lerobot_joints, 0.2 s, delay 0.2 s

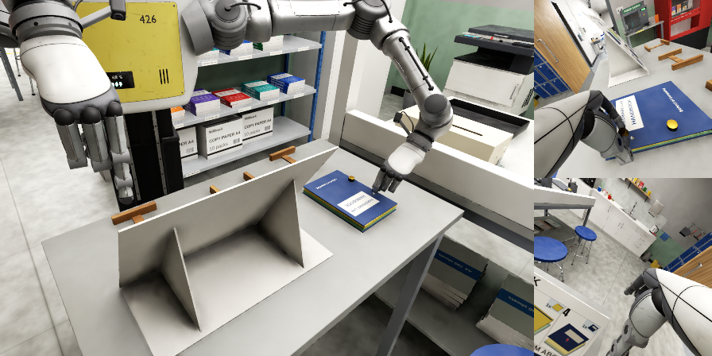R joints 126 59 -112 109 -92 50 -112, 585 -89 346, 0 0 -100, 98 18 0, 71, tips 9 -10 133, 17 107 136, 7 47 81, -11 43 72. L joints 43 93 -74 87 146 -59 -82, 430 550 46, -21 -11 -97, -43 90 0, 4, tips 17 -36 122, 19 -64 123, 7 -48 68, -11 -46 60. Torso joints 782. Base. Camera 971 -75 565, -74 38 -55, 43 90 4
{"right_j1.pos": 126.1, "right_j2.pos": 58.5, "right_j3.pos": -112.3, "right_j4.pos": 108.7, "right_j5.pos": -91.8, "right_j6.pos": 49.5, "right_j7.pos": -112.2, "right_grip.pos": 69, "right_thumb_x.pos": 8.7, "right_thumb_y.pos": -10.4, "right_thumb_z.pos": 132.9, "right_index_x.pos": 17.0, "right_index_y.pos": 107.1, "right_index_z.pos": 135.8, "right_middle_x.pos": 6.5, "right_middle_y.pos": 47.2, "right_middle_z.pos": 80.6, "right_ring_x.pos": -10.9, "right_ring_y.pos": 43.4, "right_ring_z.pos": 71.5, "left_j1.pos": 43.0, "left_j2.pos": 93.0, "left_j3.pos": -73.5, "left_j4.pos": 87.4, "left_j5.pos": 145.8, "left_j6.pos": -59.3, "left_j7.pos": -82.3, "left_grip.pos": 4, "left_thumb_x.pos": 17.3, "left_thumb_y.pos": -35.9, "left_thumb_z.pos": 121.8, "left_index_x.pos": 18.9, "left_index_y.pos": -64.4, "left_index_z.pos": 123.2, "left_middle_x.pos": 7.2, "left_middle_y.pos": -48.0, "left_middle_z.pos": 68.1, "left_ring_x.pos": -10.7, "left_ring_y.pos": -46.2, "left_ring_z.pos": 59.8, "t1.pos": 782.0, "forward.pos": 0.0, "left.pos": 0.0, "turn_left.pos": 0.0}

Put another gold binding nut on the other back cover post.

{"right_j1.pos": 126.1, "right_j2.pos": 58.5, "right_j3.pos": -112.3, "right_j4.pos": 108.6, "right_j5.pos": -91.8, "right_j6.pos": 49.5, "right_j7.pos": -112.3, "right_grip.pos": 69, "right_thumb_x.pos": 9.3, "right_thumb_y.pos": -10.5, "right_thumb_z.pos": 133.2, "right_index_x.pos": 16.9, "right_index_y.pos": 111.7, "right_index_z.pos": 133.8, "right_middle_x.pos": 6.3, "right_middle_y.pos": 46.9, "right_middle_z.pos": 81.1, "right_ring_x.pos": -10.3, "right_ring_y.pos": 43.1, "right_ring_z.pos": 71.3, "left_j1.pos": 38.0, "left_j2.pos": 100.7, "left_j3.pos": -72.8, "left_j4.pos": 99.6, "left_j5.pos": 149.5, "left_j6.pos": -39.5, "left_j7.pos": -86.9, "left_grip.pos": 0, "left_thumb_x.pos": 17.6, "left_thumb_y.pos": -43.0, "left_thumb_z.pos": 119.6, "left_index_x.pos": 20.4, "left_index_y.pos": -57.4, "left_index_z.pos": 119.8, "left_middle_x.pos": 7.3, "left_middle_y.pos": -48.1, "left_middle_z.pos": 68.0, "left_ring_x.pos": -10.6, "left_ring_y.pos": -46.0, "left_ring_z.pos": 60.1, "t1.pos": 781.9, "forward.pos": 0.0, "left.pos": 0.0, "turn_left.pos": 0.0}
